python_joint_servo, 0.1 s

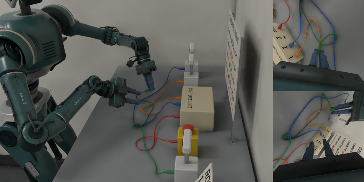R joints 33 40 -58 126 14 -54 95, 468 -43 962, 72 50 -48, -2 71 71, 30. L joints 55 45 -62 105 65 -72 93, 500 141 920, 28 -32 -90, -59 69 -43, 8. Torso joints 427. Base. Camera 704 -1265 1587, -17 89 -43, 98 17 -5
right.servo_j([0.583, 0.697, -1.005, 2.195, 0.249, -0.938, 1.655])
right.gripper.move(0.030)
left.servo_j([0.957, 0.779, -1.078, 1.832, 1.142, -1.263, 1.629])
left.gripper.move(0.008)
torso.move(0.427)
base.move(0.000, 0.000, 0.000)

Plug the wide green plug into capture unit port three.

right.servo_j([0.580, 0.671, -1.015, 2.177, 0.229, -0.938, 1.652])
left.servo_j([0.961, 0.698, -1.088, 1.751, 1.282, -1.131, 1.298])
left.gripper.move(0.000)
torso.move(0.426)
